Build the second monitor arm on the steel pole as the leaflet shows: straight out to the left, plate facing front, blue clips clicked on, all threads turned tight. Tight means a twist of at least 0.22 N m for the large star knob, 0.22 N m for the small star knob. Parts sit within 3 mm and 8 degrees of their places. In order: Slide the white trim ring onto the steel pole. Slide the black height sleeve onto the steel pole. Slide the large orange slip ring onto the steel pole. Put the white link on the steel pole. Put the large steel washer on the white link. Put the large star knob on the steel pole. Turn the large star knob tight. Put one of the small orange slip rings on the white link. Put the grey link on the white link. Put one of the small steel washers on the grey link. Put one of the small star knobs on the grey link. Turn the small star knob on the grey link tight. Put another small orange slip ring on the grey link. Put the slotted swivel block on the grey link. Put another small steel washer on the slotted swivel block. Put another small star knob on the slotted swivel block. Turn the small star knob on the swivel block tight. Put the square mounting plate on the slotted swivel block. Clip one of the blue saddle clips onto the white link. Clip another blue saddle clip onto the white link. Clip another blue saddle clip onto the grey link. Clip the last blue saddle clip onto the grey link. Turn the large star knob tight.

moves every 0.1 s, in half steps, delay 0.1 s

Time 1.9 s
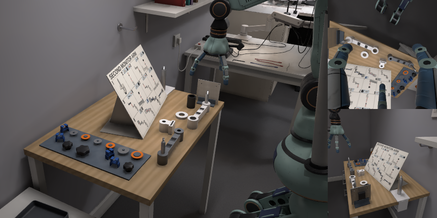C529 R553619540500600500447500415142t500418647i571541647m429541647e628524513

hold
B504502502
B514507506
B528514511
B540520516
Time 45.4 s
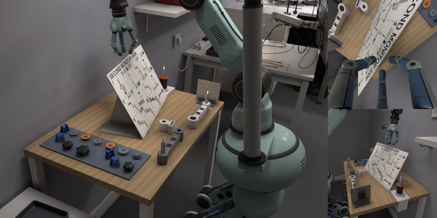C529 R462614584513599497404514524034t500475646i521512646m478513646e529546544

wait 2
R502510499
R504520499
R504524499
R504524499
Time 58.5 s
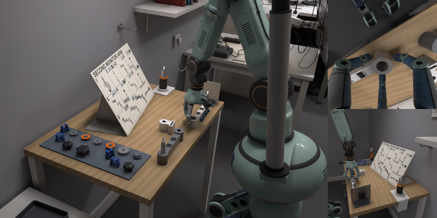C529 R539678553500600500400500494057t500463646i532518646m468518647e561535529

Rt500505500m505497500
Rt500505500i497498500m505497500
Rt500505500i497498500m504497500
Rt500505500i497498500m505497500
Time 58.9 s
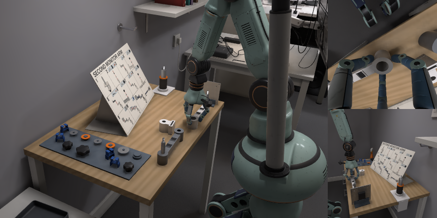C529 R539678553500600500400500494045t500470646i527516646m474515647e561535529

Rt500501500i500499500m501499499
Rt500511496i487492495m514492494
Rt500521490i475485487m526485485
Rt500528486i467481480m534480478
hold
Rt500526487
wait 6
R498486499505500497500
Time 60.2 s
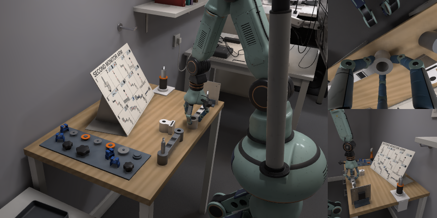C529 R539678553500600500400500494039t500473646i525515646m477514646e560535529

R498474499510498495500
R501474498510500495500
R499476502507502496500i470482483
R498464508505514497500
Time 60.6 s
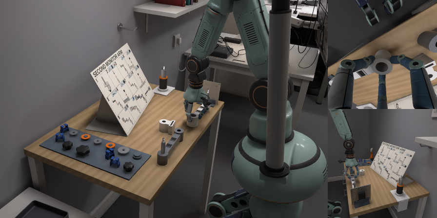C529 R539674553502600505400503494039t500473646i524514644m476513646e563533525

R493452515502530499500
R491448524502542499500
R488448534502548499500
R486450540501550498500
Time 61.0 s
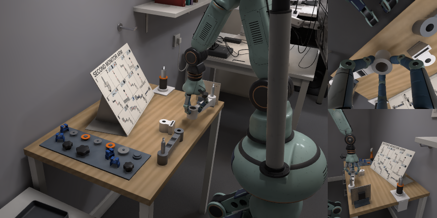C529 R538665556504600505401503514039t500473646i524514644m476513646e568530521

R483454543501552498500
R481458549503554497500i472482484
R483466551503552497500
R480472553501550498500
